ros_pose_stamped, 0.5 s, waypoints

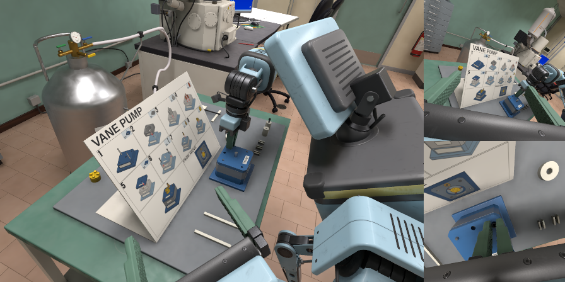R 446 -42 99, 0 0 -100, -16 -99 0, 9. L 389 416 330, 71 -68 -16, -62 -72 32, 110. Base. Camera 312 562 588, 25 -74 -62, -92 -38 9
right_pose: {position: {x: 0.4464, y: -0.0416, z: 0.0995}, orientation: {x: -0.997, y: 0.079, z: 0.002, w: 0.001}}
right_gripper: {position: 0.0087}
left_pose: {position: {x: 0.3887, y: 0.4165, z: 0.3302}, orientation: {x: 0.742, y: -0.165, z: 0.555, w: 0.337}}
left_gripper: {position: 0.1100}
base: {forward: 0.0000, left: 0.0000, turn_left: 0.000}

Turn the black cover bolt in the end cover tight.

right_pose: {position: {x: 0.4473, y: -0.0414, z: 0.0987}, orientation: {x: -0.998, y: 0.057, z: 0.002, w: 0.001}}
right_gripper: {position: 0.0005}
left_pose: {position: {x: 0.3885, y: 0.4166, z: 0.3311}, orientation: {x: 0.742, y: -0.166, z: 0.555, w: 0.337}}
base: {forward: -0.0001, left: -0.0002, turn_left: 0.000}
